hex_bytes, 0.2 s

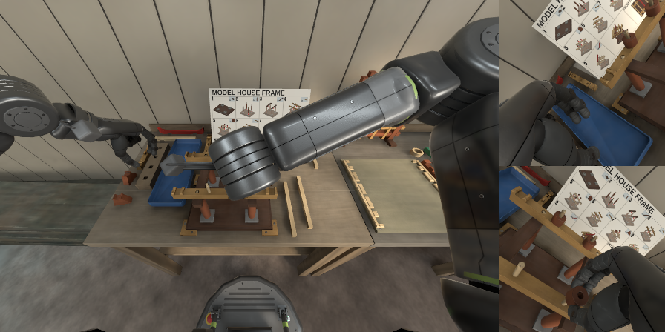R -22 342 244, -1 100 2, 0 -2 100, 18, tips 15 31 124, 24 64 126, 7 63 125, -10 43 56, -22 41 51. L -291 327 321, 0 100 -1, -42 -1 -91, 38, tips 15 -20 125, 24 -73 125, 7 -74 125, -10 -41 66, -21 -39 60. Base. Head 0 45. Camera 1350, 0 75 66, 100 0 0

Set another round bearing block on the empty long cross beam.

8037F48567DF81A7FFF88800800800800800800800800800800800800800800800800800800800800800997800800800800800800800800800800800800800800800800800800800800
